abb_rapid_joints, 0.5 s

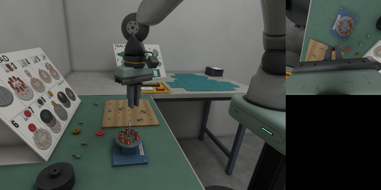R joints -22 34 -27 105 21 46 42, 545 6 928, 0 0 -100, 85 52 0, 11. Torso joints 529. Base. Camera 588 476 1133, -14 -93 -35, -99 14 4
MoveAbsJ [-21.7,33.9,-27.3,105.1,21.0,46.0,42.4], vmax, fine, tool0;
g_MoveTo 10.9;
Set_torso [528.9];
Set_base [0.0,0.0,0.0];

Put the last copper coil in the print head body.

MoveAbsJ [-30.7,36.7,-25.3,103.7,21.8,44.4,52.8], vmax, fine, tool0;
g_MoveTo 8.0;
